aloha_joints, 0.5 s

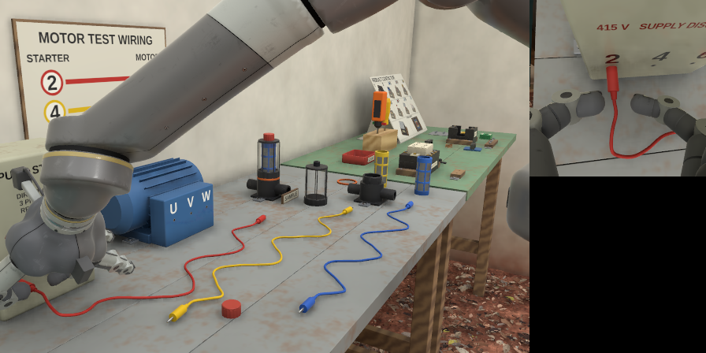R joints -72 65 -36 73 -18 31 150, 658 510 52, 65 -4 -76, -1 -100 5, 26, tips 0 -26 158, 30 124 158, 0 24 160, -30 124 158. Torso joints 772. Base. Camera 22 794 372, 62 -75 -25, -77 -64 1
[-1.256, 1.140, -0.620, 1.281, -0.311, 0.542, 2.626, 0.17, 0.000, -0.026, 0.158, 0.030, 0.124, 0.158, 0.000, 0.024, 0.160, -0.030, 0.124, 0.158, 0.772, 0.000, 0.000, 0.000]

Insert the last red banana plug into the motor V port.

[-1.284, 0.950, -0.673, 1.591, -0.295, 0.368, 2.606, 0.16, 0.000, -0.025, 0.158, 0.030, 0.125, 0.157, 0.000, 0.023, 0.160, -0.030, 0.124, 0.158, 0.772, 0.000, 0.000, 0.000]
